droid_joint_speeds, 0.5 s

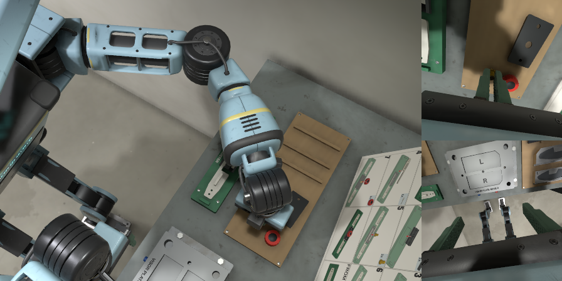R joints 141 21 -86 102 -67 97 -97, 430 -47 258, 0 0 -100, 0 -100 0, 110. L joints 112 33 -88 78 -95 88 133, 600 216 36, 0 0 -100, 100 -3 0, 9. Torso joints 387. Base. Camera 653 -46 1044, -22 34 -91, 87 48 -3

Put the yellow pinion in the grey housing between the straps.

[0.00, 0.00, 0.00, 0.00, 0.00, 0.00, 0.00, 0.00, 0.01, 0.54, 0.05, 0.66, 0.03, 0.06, 0.06, 1.00, 0.000, 0.000, 0.000, 0.000]
